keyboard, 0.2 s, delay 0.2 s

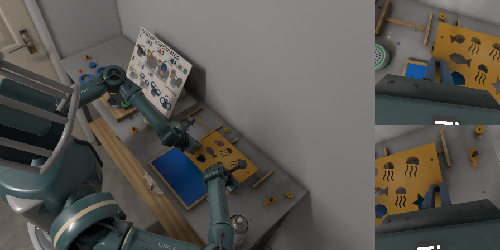R 181 976 532, 44 83 34, 61 0 -79, 13. L 39 976 713, 50 77 40, 62 1 -79, 13. Base. Camera 1049, 0 77 64, 100 0 0

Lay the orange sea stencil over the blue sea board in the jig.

R> a39 f2 s7 x13 L> a38 f2 s8 x13
